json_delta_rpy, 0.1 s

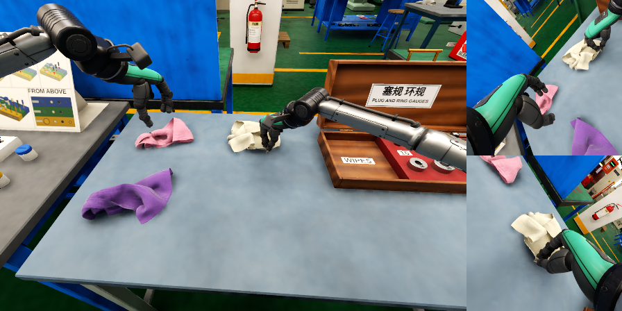R 643 -64 15, 0 1 -100, 84 55 1, 0, tips 15 38 125, 23 48 125, 8 48 125, -10 40 61, -21 39 55. L 558 220 174, 0 0 -100, -96 29 0, 50, tips 15 -14 124, 24 -79 125, 6 -79 126, -10 -40 66, -22 -39 59. Base. Head 4 36. Camera 148 6 444, 72 6 -70, 7 -100 -1

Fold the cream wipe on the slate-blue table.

{"right": {"position": {"x": 0.1, "y": 0.0, "z": 0.9}}}
